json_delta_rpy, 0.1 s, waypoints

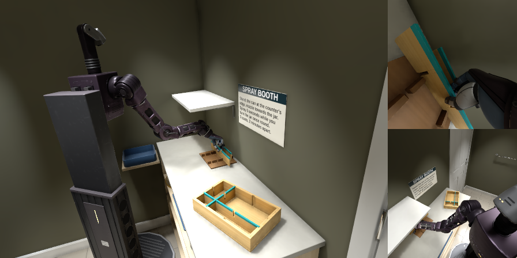R 425 -495 906, -35 -27 -90, 61 -79 0, 1, tips 12 32 104, 21 46 106, 5 46 105, -8 34 49, -18 34 43. Base. Camera -763 -810 1510, 87 35 -34, 34 -94 -9

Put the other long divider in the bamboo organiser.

{"arm": {"position": {"x": -0.7, "y": 0.0, "z": 49.6}, "rotation": {"roll": -0.2, "pitch": 0.4, "yaw": 0.5}, "grip": 0.00, "thumb": {"thumb_x": 2.9, "thumb_y": 15.1, "thumb_z": -5.1}, "index": {"index_x": -1.9, "index_y": -6.9, "index_z": -2.9}, "middle": {"middle_x": -0.3, "middle_y": -6.8, "middle_z": -3.5}, "ring": {"ring_x": -0.1, "ring_y": -1.0, "ring_z": 1.1}, "little": {"little_x": 0.4, "little_y": -0.2, "little_z": 0.0}}, "base": {"forward": -0.4, "left": -0.1, "turn_left": 0.0}}
